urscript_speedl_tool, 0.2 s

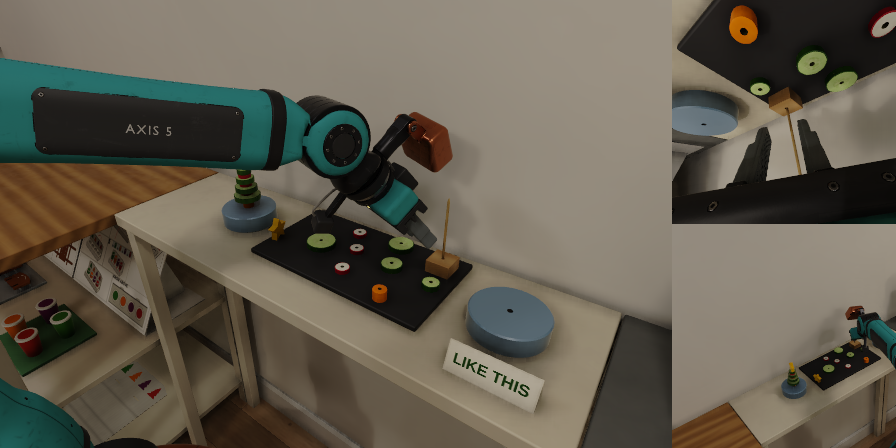R 114 332 556, 58 77 27, -44 3 90, 32. Camera 429, -1 49 87, 100 3 0

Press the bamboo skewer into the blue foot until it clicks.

speedl(in_tool([0.006, 0.004, 0.026, 0.00, 0.00, 0.00]), a=5)
rq_move(182)
